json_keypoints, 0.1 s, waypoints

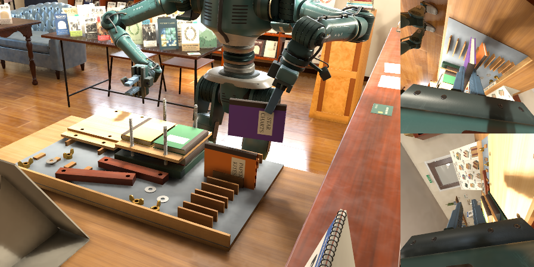R 457 -185 149, 97 25 0, 0 0 -100, 22. L 542 366 225, 8 -33 -94, 97 25 -1, 13. Base. Camera 1493 723 603, -78 -47 -42, -52 85 2
{"right": {"points": [341.0, -214.7, 148.2, 457.2, -184.7, 169.4, 457.3, -184.6, 127.7]}, "left": {"points": [532.6, 406.1, 337.8, 558.1, 370.1, 225.1, 526.6, 361.9, 225.2]}, "base": [0.0, 0.0, 0.000]}

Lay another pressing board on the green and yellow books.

{"right": {"points": [317.1, -217.7, 147.2, 433.5, -188.2, 167.4, 433.2, -187.9, 125.7]}, "left": {"points": [531.2, 404.9, 338.1, 551.4, 367.9, 225.3, 532.1, 362.8, 225.2]}, "base": [-0.1, -0.3, 0.000]}
